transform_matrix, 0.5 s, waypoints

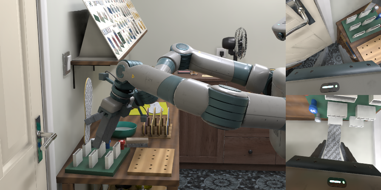R 833 -42 970, 89 -7 -45, 12 99 8, 62. L 735 277 991, 39 -16 -91, -38 -92 0, 46. Base. Camera 496 1592 1446, 8 -97 -22, -100 -8 -1
right matrix: -0.435 0.124 0.892 0.833 0.129 0.989 -0.075 -0.042 -0.891 0.082 -0.446 0.970; gripper: 0.062
left matrix: 0.840 -0.381 0.386 0.735 -0.347 -0.925 -0.157 0.277 0.417 -0.002 -0.909 0.991; gripper: 0.046
base: 0.000 0.000 0.000

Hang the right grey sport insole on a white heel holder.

right matrix: -0.435 0.124 0.892 0.833 0.129 0.989 -0.075 -0.042 -0.891 0.082 -0.446 0.938; gripper: 0.052
left matrix: 0.842 -0.373 0.391 0.735 -0.339 -0.928 -0.155 0.277 0.421 -0.002 -0.907 0.991
base: 0.000 0.000 -0.001
